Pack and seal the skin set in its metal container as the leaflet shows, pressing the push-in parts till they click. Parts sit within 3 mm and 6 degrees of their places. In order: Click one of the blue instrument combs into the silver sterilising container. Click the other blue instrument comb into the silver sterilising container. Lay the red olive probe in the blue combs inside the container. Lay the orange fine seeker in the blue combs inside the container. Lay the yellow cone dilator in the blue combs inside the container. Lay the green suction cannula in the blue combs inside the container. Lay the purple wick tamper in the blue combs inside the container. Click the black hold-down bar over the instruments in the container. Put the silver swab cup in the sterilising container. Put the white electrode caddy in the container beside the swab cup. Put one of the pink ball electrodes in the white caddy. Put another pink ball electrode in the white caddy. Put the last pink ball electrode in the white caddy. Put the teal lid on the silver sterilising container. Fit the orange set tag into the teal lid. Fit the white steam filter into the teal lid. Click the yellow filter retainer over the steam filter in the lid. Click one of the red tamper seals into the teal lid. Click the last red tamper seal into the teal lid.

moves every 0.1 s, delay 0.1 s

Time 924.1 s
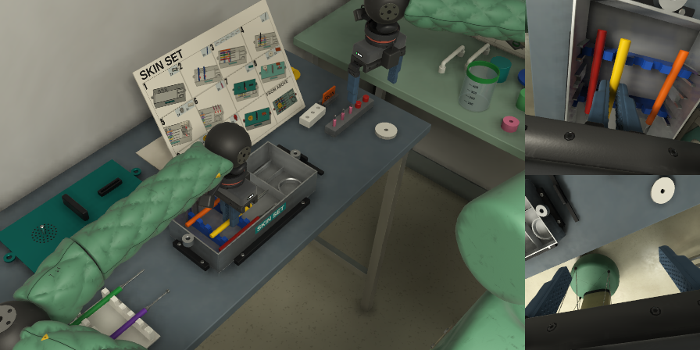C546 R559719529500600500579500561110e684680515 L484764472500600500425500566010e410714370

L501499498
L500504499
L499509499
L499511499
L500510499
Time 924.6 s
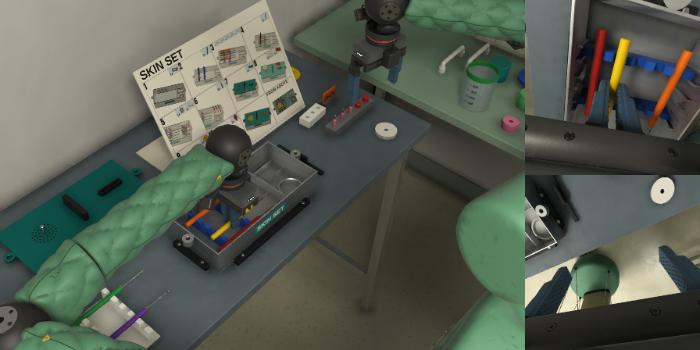C546 R559719529500600500579500561110e684680515 L484766472500600500425500566010e410715370

L500508499
L500505499
L500502498
hold
hold
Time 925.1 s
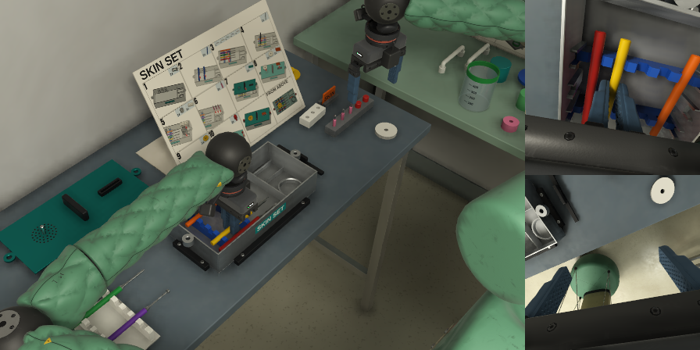C546 R559719529500600500579500561110e684680515 L484770473500600500425500566010e411717369

hold
L500500499500500500504
hold
hold
hold
hold
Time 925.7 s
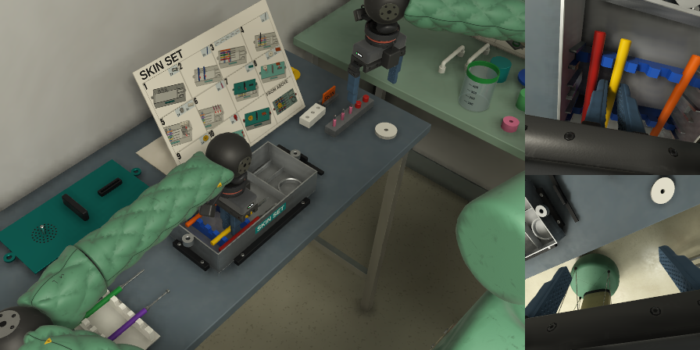C546 R559719529500600500579500561110e684680515 L484770473500600500425500566014e411717370

hold
hold
hold
L499499498
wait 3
L500489498
L499479497
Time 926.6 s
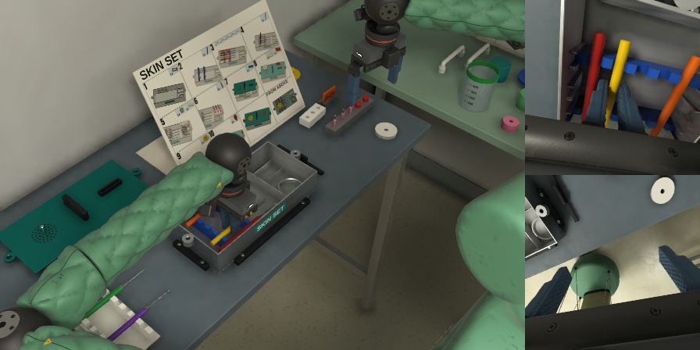C546 R559719529500600500579500561110e684680515 L484770472500600500425500566014e411717369

L494470494
L487465489500500500503
L476468481
L466477473
L459485468
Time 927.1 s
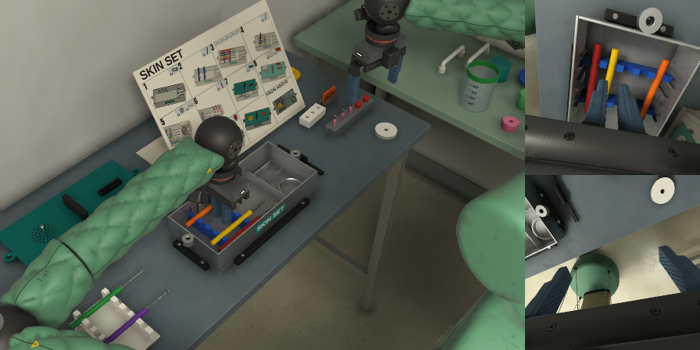C546 R559719529500600500579500561110e684680515 L478756468500600500425500566017e407710363

L456491466
L455495465e488495452
L455496465e490493452
L454496464
L454496464
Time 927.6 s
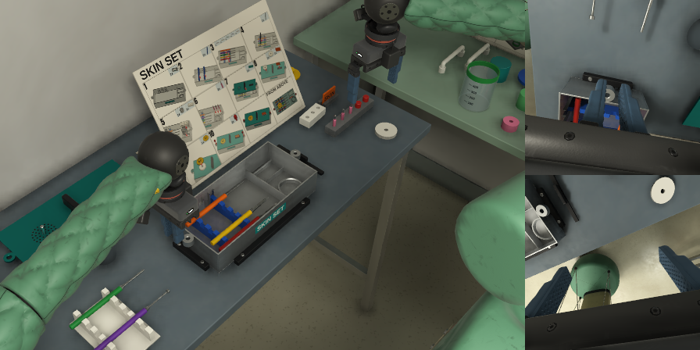C546 R559719529500600500579500561110e684680515 L454751450500600500425500566017e400706336

L455497464
L455499465
L458503468
L465508473
L473515478e502502477
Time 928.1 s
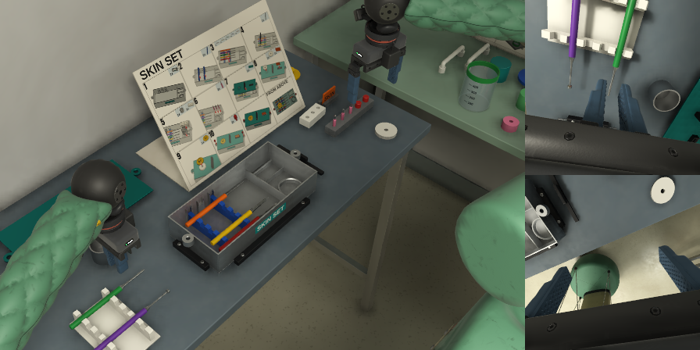C546 R559719529500600500579500561110e684680515 L431751432500600500425500566017e398704309

L481519485e502504486
L490520491e501506493
L497518496
L500510499
hold
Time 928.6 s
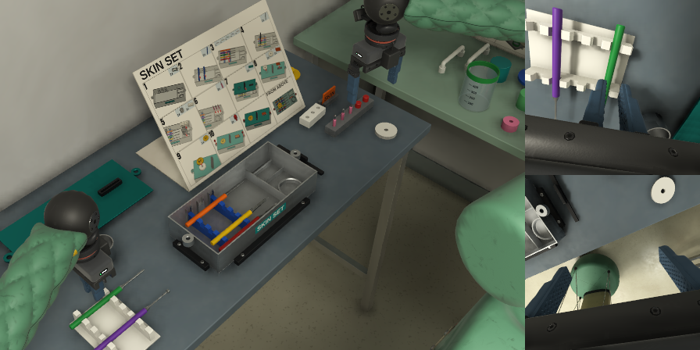C546 R559719529500600500579500561110e684680515 L421761424500600500425500566017e400706300

hold
hold
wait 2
L501498500
hold
L501499500
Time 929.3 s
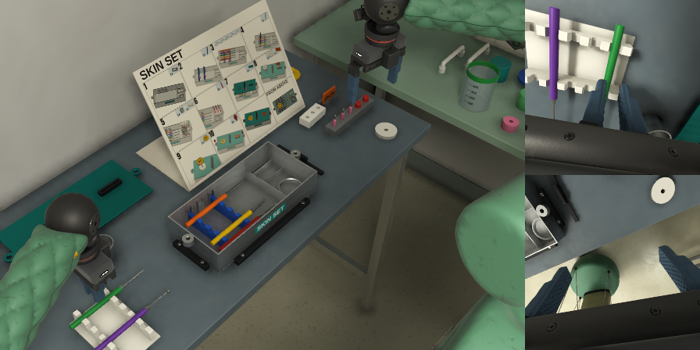C546 R559719529500600500579500561110e684680515 L421762425500600500425500566017e400706300

hold
L501499499
hold
L500502496
L500505494
L499508492
L499509491
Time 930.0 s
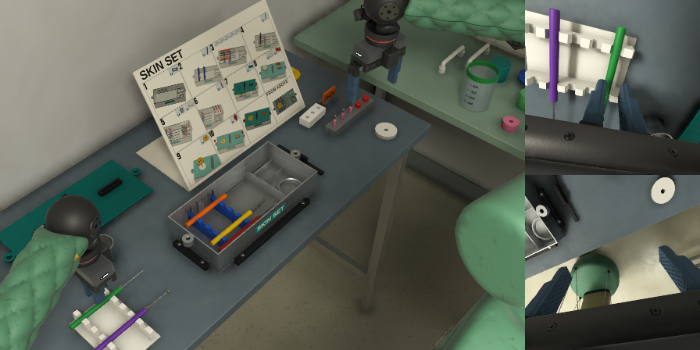C546 R559719529500600500579500561110e684680515 L421763424500600500425500566017e400706299

L499510494
L500511497
L501509499
L501504500
L500501500
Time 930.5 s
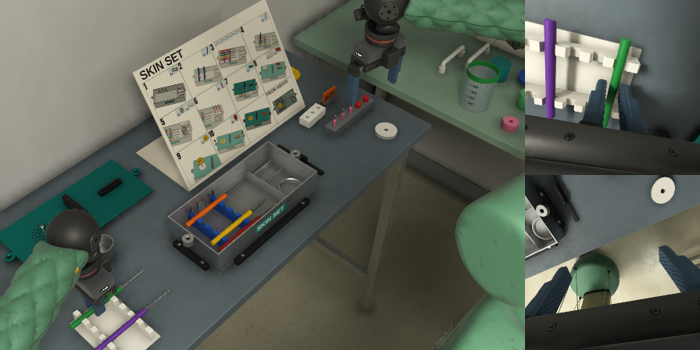C546 R559719529500600500579500561110e684680515 L421769421500600500425500566017e400708297

hold
hold
L501498499501500500491
hold
L501499499500500500500
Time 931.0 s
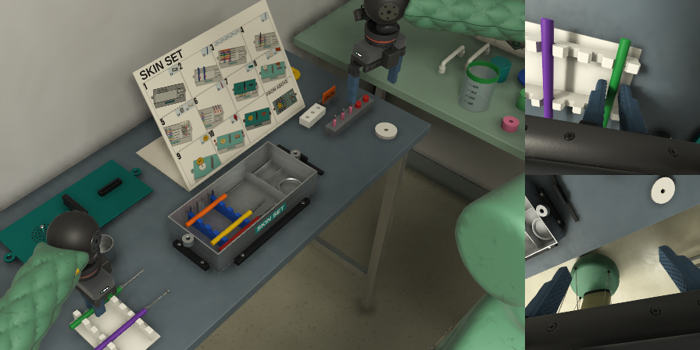C546 R559719529500600500579500561110e684680515 L421770422500600500425500566017e400708296

hold
hold
L501499499500500500497
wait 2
L501488499
L503477501
L511468509
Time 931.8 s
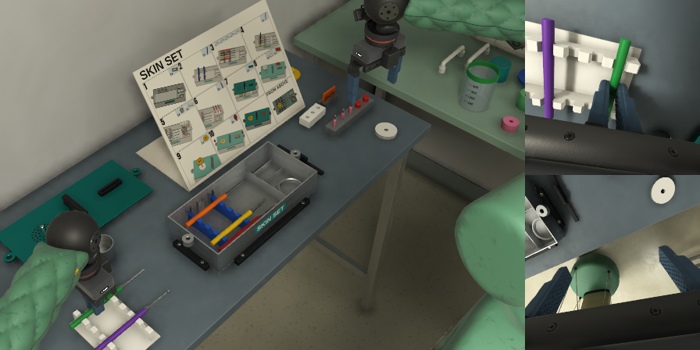C546 R559719529500600500579500561110e684680515 L421768422500600500425500566010e400708296

L521465518e496493531
L531472528e496495544
L540482536e497500555
L545491541e499505560
L547494543e502507564
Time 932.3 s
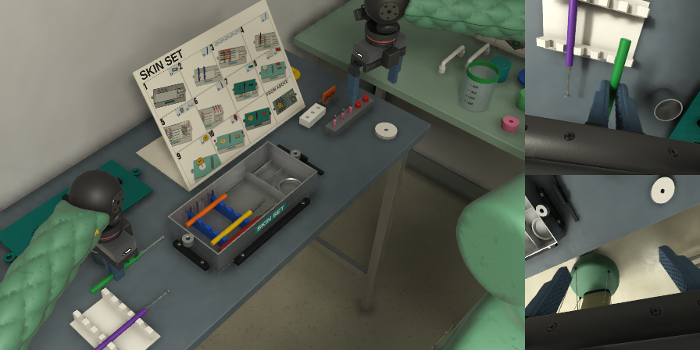C546 R559719529500600500579500561110e684680515 L433754433500600500425500566010e398705312

L547495542e506506566
L547496541e509505565
L547496542
L546497541
L542501538
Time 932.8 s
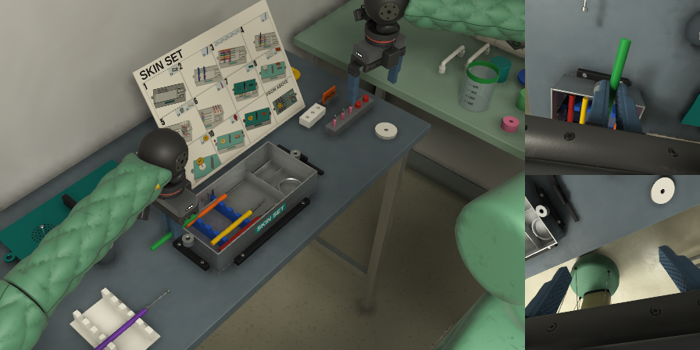C546 R559719529500600500579500561110e684680515 L459752457500600500425500566010e401707345

L539505534
L532512528
L524518521
L513521511
L506519504
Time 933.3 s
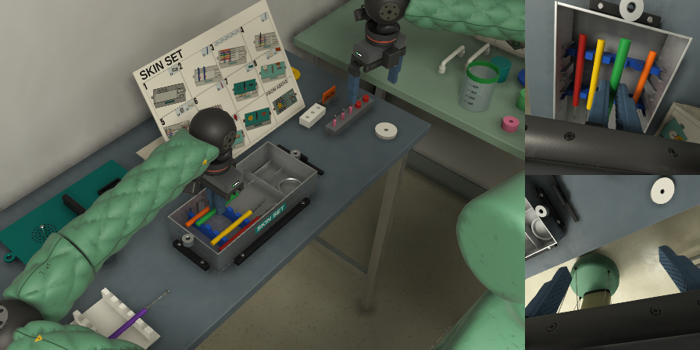C546 R559719529500600500579500561110e684680515 L478758475500600500425500566010e409711369

L501511500
hold
hold
hold
hold
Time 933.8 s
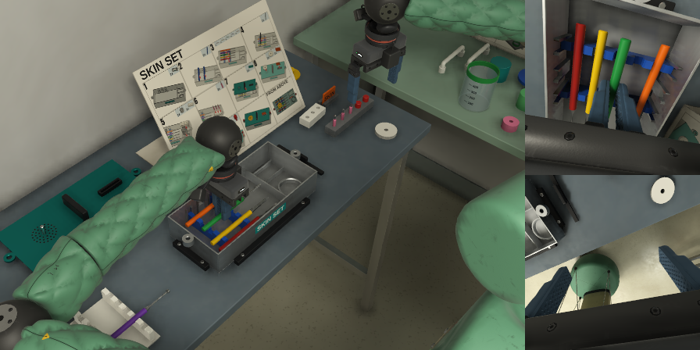C546 R559719529500600500579500561110e684680515 L479763477500600500425500566010e411714370

L499499498
hold
L499499498
hold
hold
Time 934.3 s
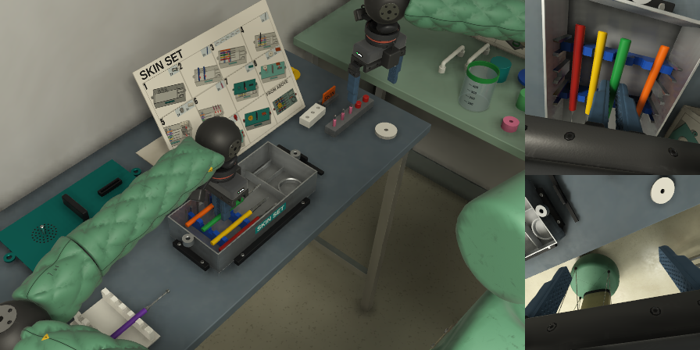C546 R559719529500600500579500561110e684680515 L479763476500600500425500566010e410714370

hold
L500504499
L500509499
L500512498
L500511498
L500508499
L500504499
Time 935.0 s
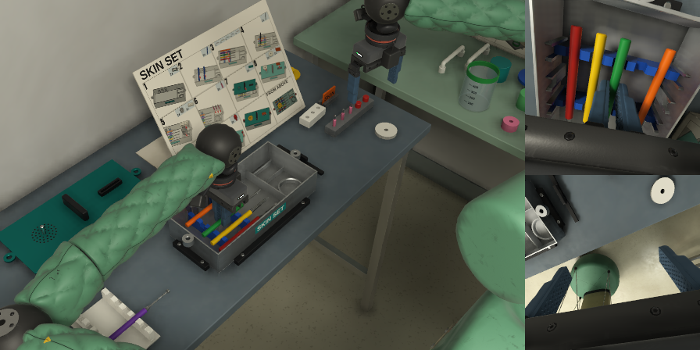C546 R559719529500600500579500561110e684680515 L479768476500600500425500566010e411717370

L500501499
hold
hold
L500500499500500500504
hold
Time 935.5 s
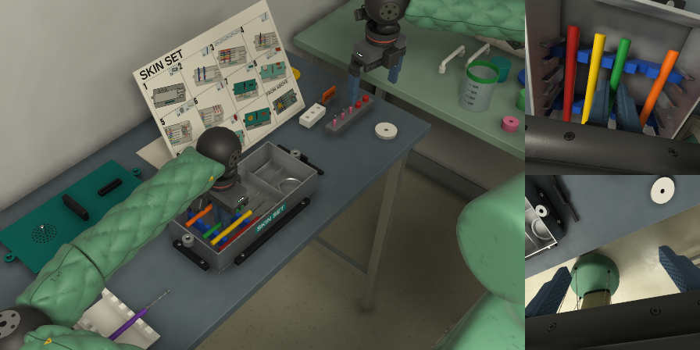C546 R559719529500600500579500561110e684680515 L479770476500600500425500566010e411717370

hold
hold
L500498498
hold
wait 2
L500488499
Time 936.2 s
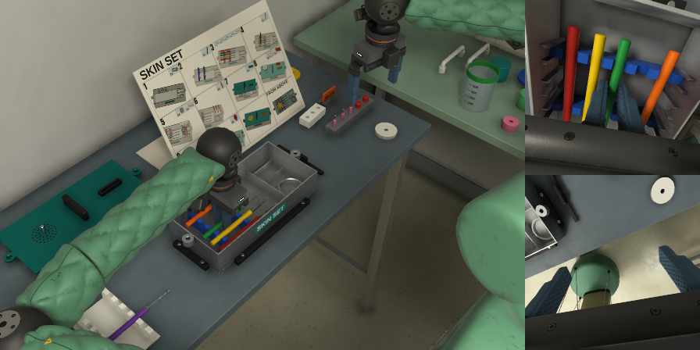C546 R559719529500600500579500561110e684680515 L479770476500600500425500566014e411717370

L499476497
L494466489e495482496
L487464479500500500503
L478469467
L471478457
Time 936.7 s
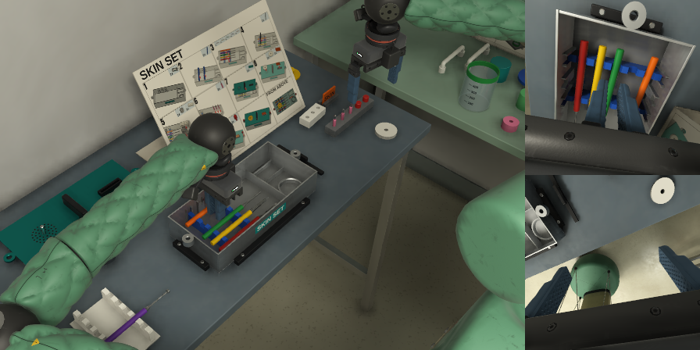C546 R559719529500600500579500561110e684680515 L475756471500600500425500566015e408710366

L466487450
L465493448
L464496447
L463496446
L464496446e494492436
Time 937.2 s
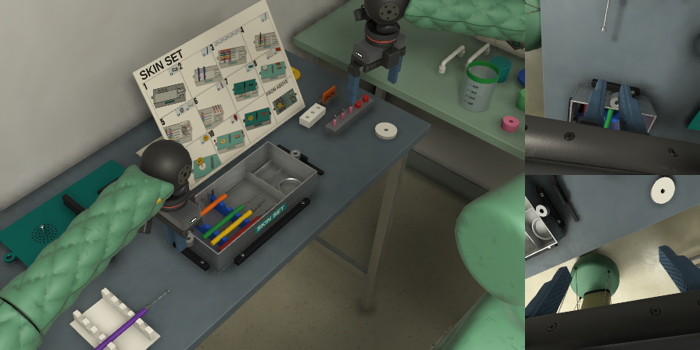C546 R559719529500600500579500561110e684680515 L457751444500600501425500566017e400707335

L465497448
L466501450
L470506455
L477513465
L482520474
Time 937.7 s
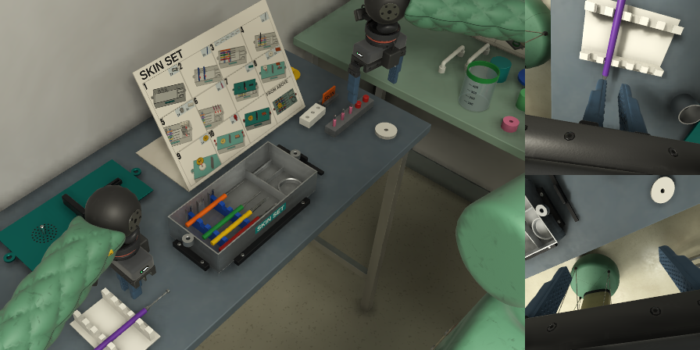C546 R559719529500600500579500561110e684680515 L439752418500600501425500566017e399703300

L490522486
L497520494
L500511498
hold
hold
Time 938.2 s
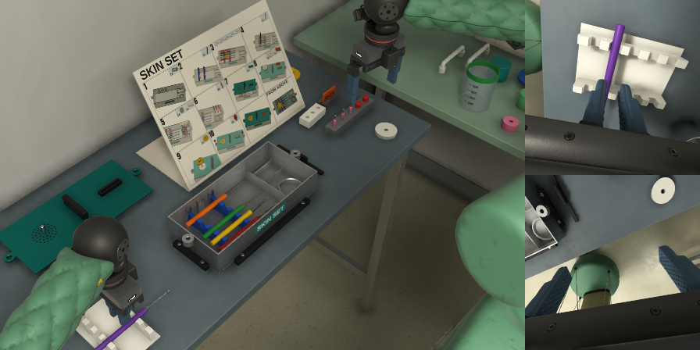C546 R559719529500600500579500561110e684680515 L435762412500600500425500566017e401706290

hold
hold
hold
L502499500
hold
L501499500
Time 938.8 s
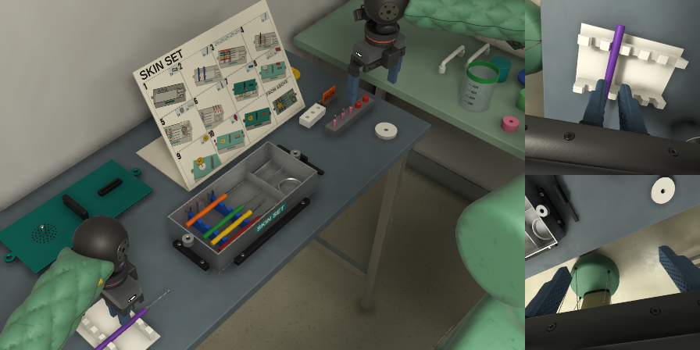C546 R559719529500600500579500561110e684680515 L435762412500600500425500566017e401706290

hold
hold
L500502497
L499505494
L498508492
L498509491
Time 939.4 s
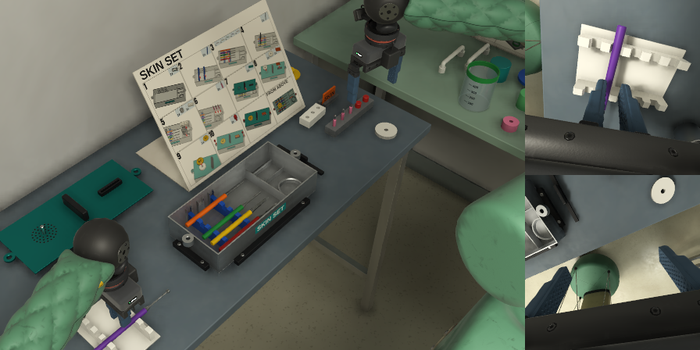C546 R559719529500600500579500561110e684680515 L435763411500600500425500566017e401706289

L499510494
L500511498
L501509500
L501505499
L501501499
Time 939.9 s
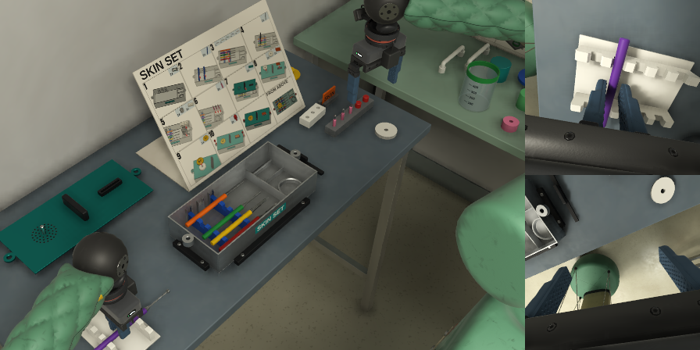C546 R559719529500600500579500561110e684680515 L435769409500600500425500566017e402708287

hold
L501498499500500500491
hold
hold
hold
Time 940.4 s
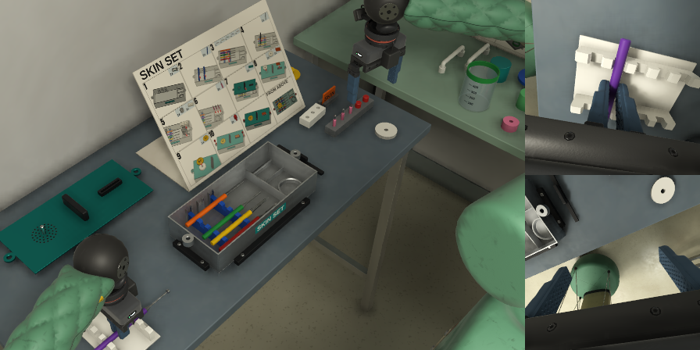C546 R559719529500600500579500561110e684680515 L435770409500600500425500566010e402708287

hold
L500499500500500500497
Le499499507
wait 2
L501490499
L501479501
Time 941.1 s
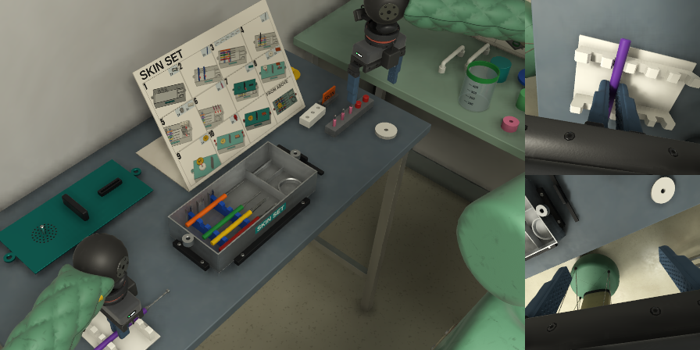C546 R559719529500600500579500561110e684680515 L435769409500600500425500566010e402707287

L506470508
L511467517
L518472529
L523480540e492499555
L526489546
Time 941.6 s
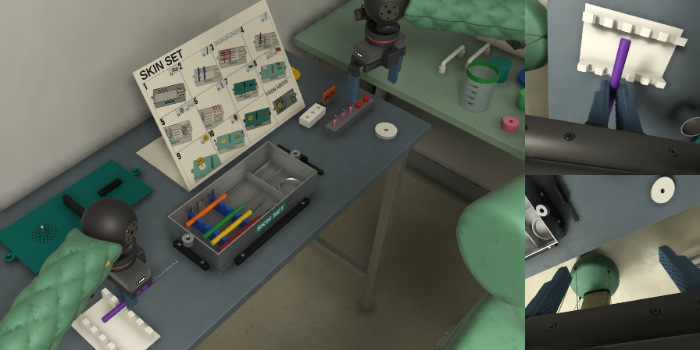C546 R559719529500600500579500561110e684680515 L440755419500600500425500566010e400705297

L528493548
L529495549
L529496548
L529497548
L529497549e511503564
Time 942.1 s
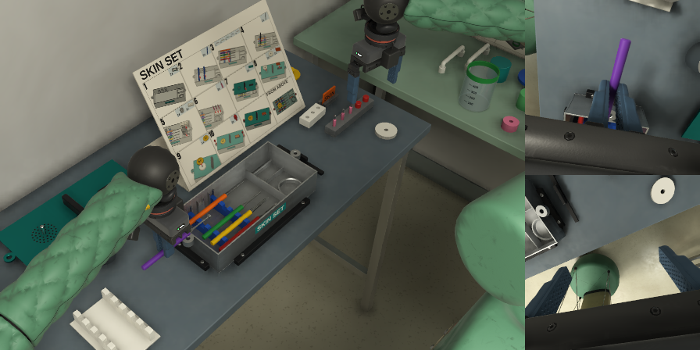C546 R559719529500600500579500561110e684680515 L455753447500600499425501566010e399707330

L528497548
L527498547
L525503543
L523507539
L518513530
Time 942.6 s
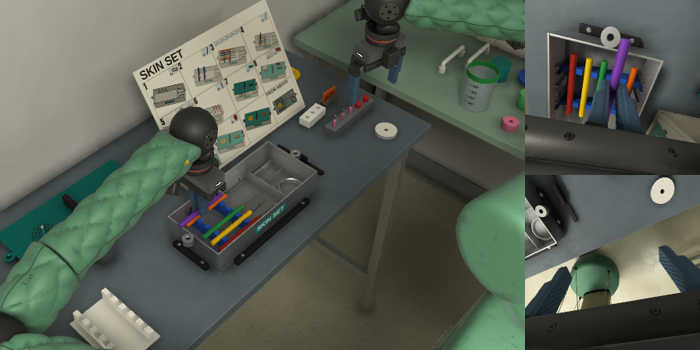C546 R559719529500600500579500561110e684680515 L470753473500600499425501566010e406708361

L512518520
L506520510
L502517503
L500510500
hold
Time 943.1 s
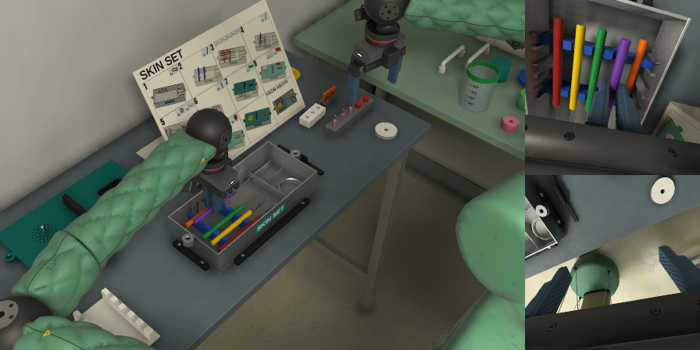C546 R559719529500600500579500561110e684680515 L474763481500600500425500566010e411713371

hold
hold
hold
hold
L499498497
hold
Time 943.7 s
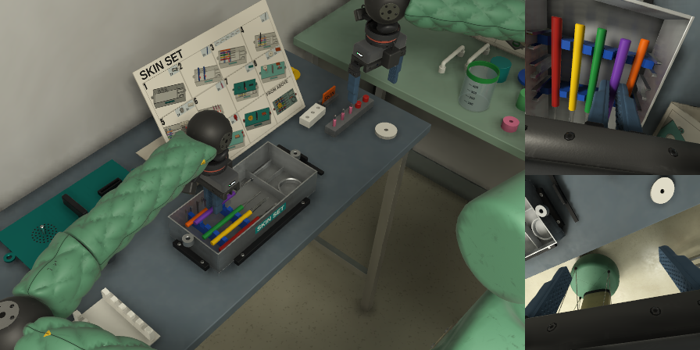C546 R559719529500600500579500561110e684680515 L475763481500600500425500566010e411714372

L499498498
hold
hold
hold
L500504499
L500510499
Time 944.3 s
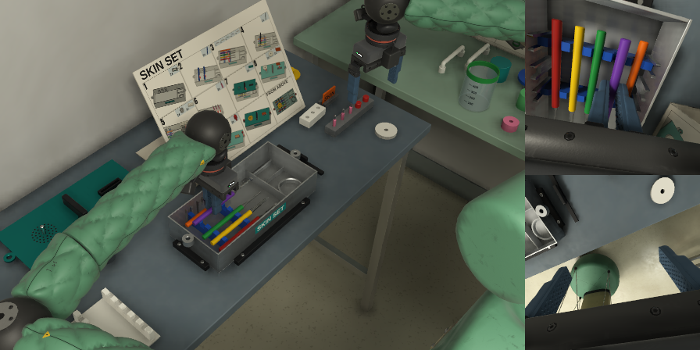C546 R559719529500600500579500561110e684680515 L474763481500600500425500566010e411714371

L500512498
L500511498
L500508499
L500504499
L500502499
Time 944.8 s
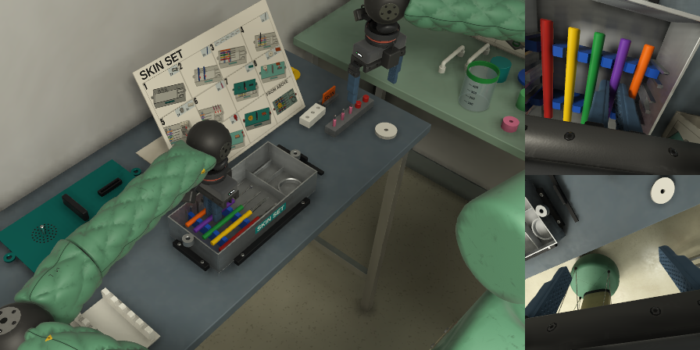C546 R559719529500600500579500561110e684680515 L474769481500600500425500566010e411717371

hold
hold
hold
L500500498500500500504
hold
hold
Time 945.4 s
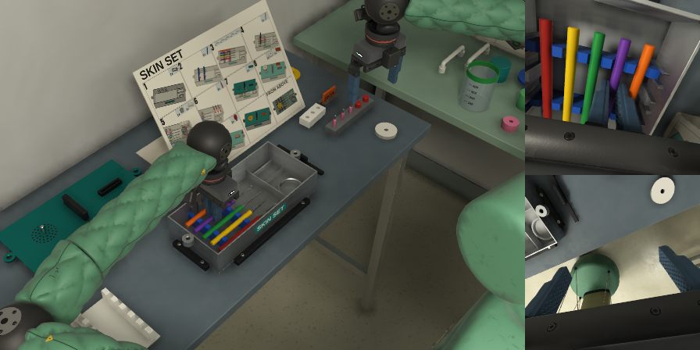C546 R559719529500600500579500561110e684680515 L474770481500600500425500566012e411717371

hold
L500498499
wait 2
R492506499500500500460 L500489499
R483514499500499500460 L500478498
R472524500500497500460 L497470498
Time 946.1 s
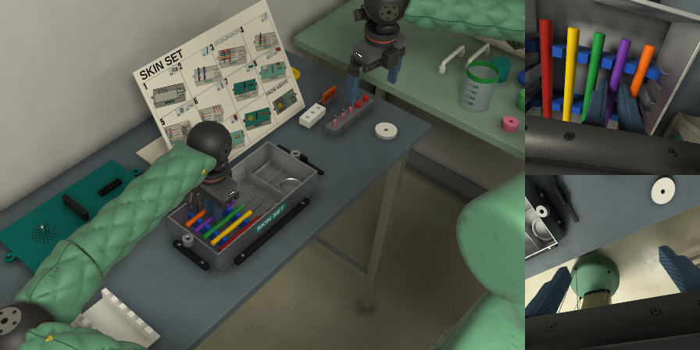C546 R558720529500600500579500561110e683680515 L474769481500600500425500566014e411716371

R465531501501495500460 L491468496500501500500
R459536501501493500460 L479469491500504500500
R458537501500492500467e456512514 L467474485500508500540e490484481
R461536500500493500500e459513512 L456481481500511500540
R465535500501493500500e462515510 L451487479500514500540
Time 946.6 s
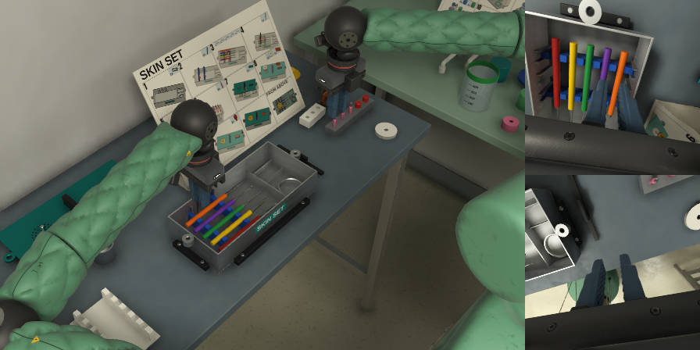C546 R539738530500600500573500568016e665685522 L466754477500600500429500571014e407708365

R472534500501494501500e467516508 L450493478500515500540
R478534500500496501500e472516506 L448495478500516500520e491498469
R487532500e479514503 L447496479500516500500
R494530500e486516502 L449499479500515500500e497504486
R498522500 L454500481500513500500e495499475
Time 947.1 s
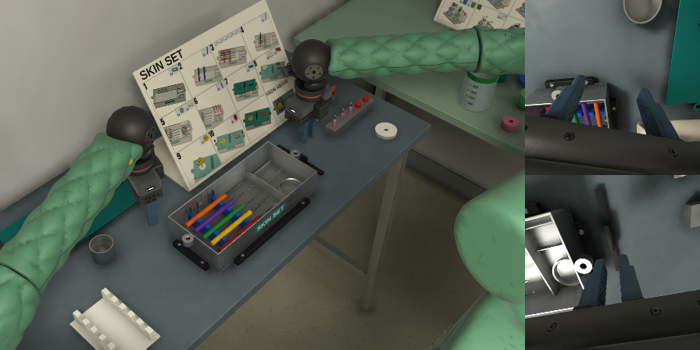C546 R525758531500600500567500575016e652692525 L438751466500600500452500588066e401704345

R501520499 L459508482501511500500e497503480
R501509498 L469513487501507501500e499508488
R501502499 L478520491500504501500e500510494
L489520495
L497518497
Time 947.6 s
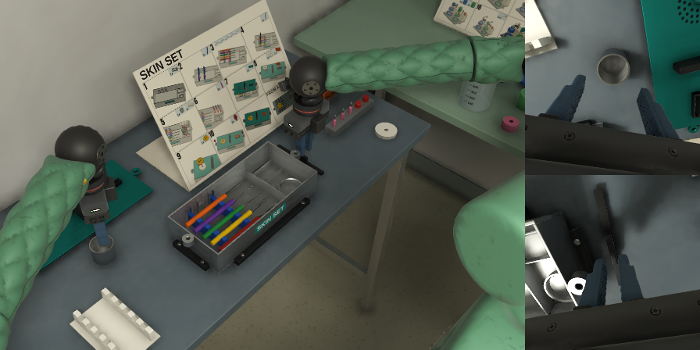C546 R525766530500600500567500575016e651695525 L418756459500600500468500595066e399705333

L501509499
hold
hold
hold
hold
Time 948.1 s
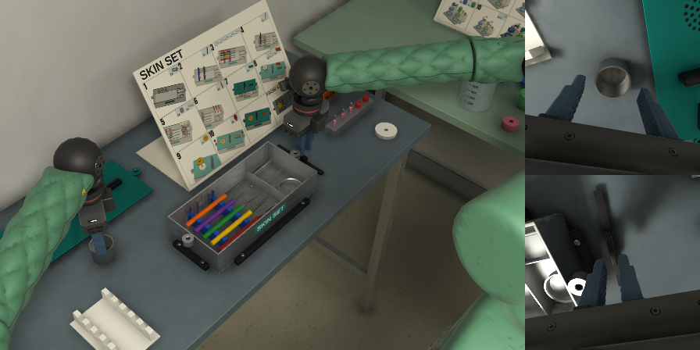C546 R524766531500600500567500575016e651695525 L417761458500600500468500595066e399707332

hold
L501499500
R501498498 L502499501
hold
R501498499 L501498499
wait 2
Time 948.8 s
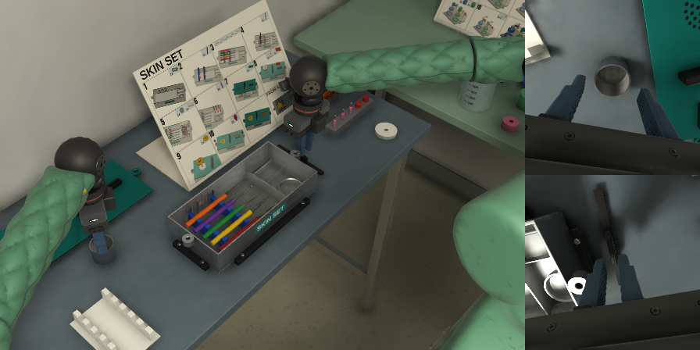C546 R525766530500600500567500575016e651695525 L417761458500600500468500595066e399707333

R501504500
R502510501500501500500
R502514500
R501514499
R500510499
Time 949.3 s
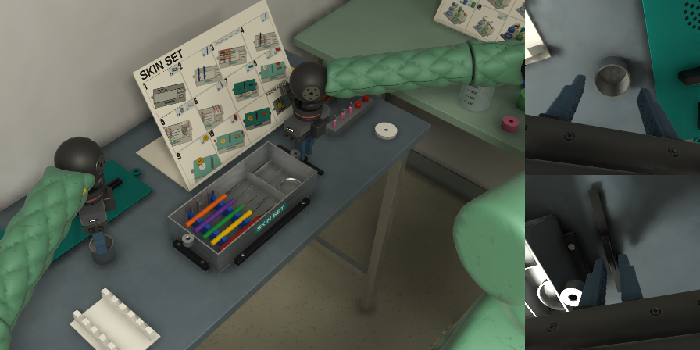C546 R525771531500600500567500574016e651697525 L417761458500600500468500595066e399707332

R500506499
hold
hold
R501498499501500500484
hold
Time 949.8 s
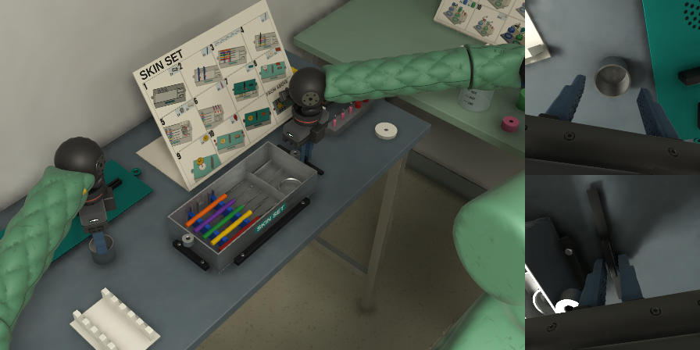C546 R525774531500600500567500574016e650699525 L417761458500600500468500595066e399707332

hold
hold
hold
hold
R501489499
R500478499
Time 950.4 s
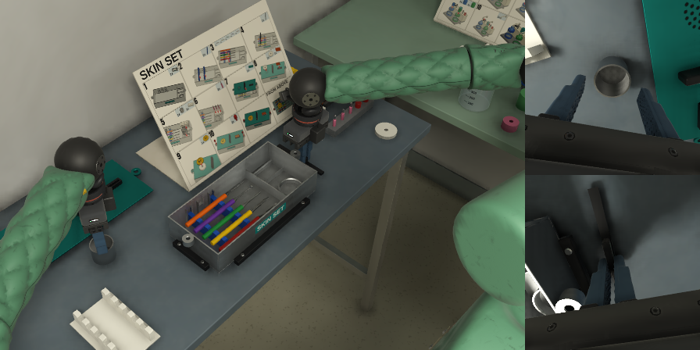C546 R525773531500600501567500574007e650699525 L417761458500600500468500595066e399707332

R499468498
R497463495e491487502 Le501503506
R492460488e486484503
R485461481
R478468471
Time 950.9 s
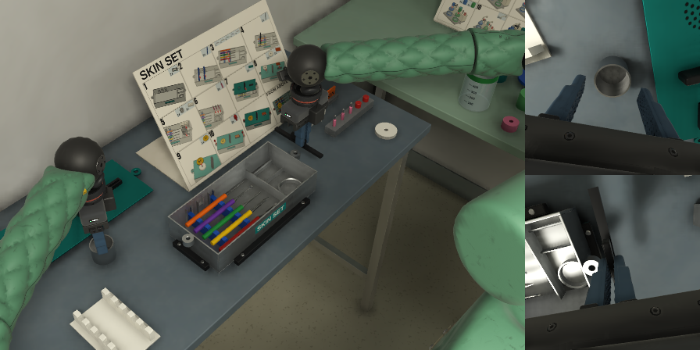C546 R522755527500600501567500574007e650692525 L417761458500600500468500595066e399707332

R472475464
R467484457e457494503
R466491455e455496502 Le501502506
R465493453500499500500e451499501
R465493454e449499499
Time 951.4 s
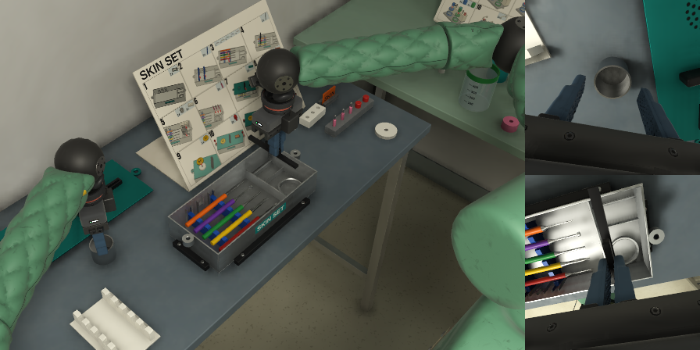C546 R505746506500600501567499574007e633687526 L417761458500600500468500595066e399708333

R466499454e452504498
R465497455e450504496
R469500460499499500500e455504495
R474506464e457507493
R479512471e466510494
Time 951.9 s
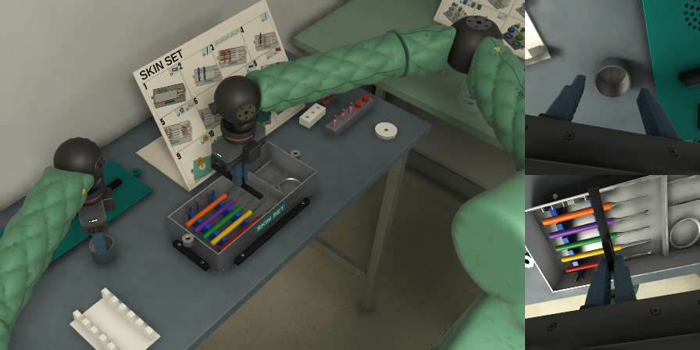C546 R487746483501600500566499575007e608686525 L417761458500600500468500595066e399706333

R485518478500500501500
R492518488
R498518495
R501510499
hold
